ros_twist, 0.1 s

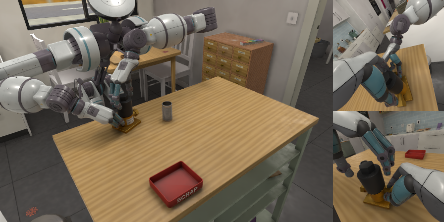R 568 -296 896, -13 63 -76, 98 20 0, 5, tips 22 42 153, 24 79 154, 9 55 78. L 557 -245 988, 1 1 -100, -42 91 0, 97, tips 21 1 153, 30 -117 155, 6 -117 155. Camera 1338 -715 1463, -63 58 -52, 69 72 -3

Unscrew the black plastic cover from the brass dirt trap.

right_twist: {linear: {x: 0.001, y: 0.001, z: 0.000}, angular: {x: 0.00, y: 0.00, z: 0.00}}
right_gripper: {position: 0.000}
right_thumb: {thumb_x: 0.000, thumb_y: 0.000, thumb_z: 0.000}
right_index: {index_x: 0.000, index_y: 0.000, index_z: 0.000}
right_middle: {middle_x: 0.000, middle_y: 0.000, middle_z: 0.000}
left_twist: {linear: {x: 0.005, y: 0.004, z: -0.001}, angular: {x: 0.00, y: -0.02, z: -1.34}}
left_gripper: {position: 0.097}
left_thumb: {thumb_x: 0.000, thumb_y: 0.000, thumb_z: 0.000}
left_index: {index_x: 0.000, index_y: 0.000, index_z: 0.000}
left_middle: {middle_x: 0.000, middle_y: 0.000, middle_z: 0.000}
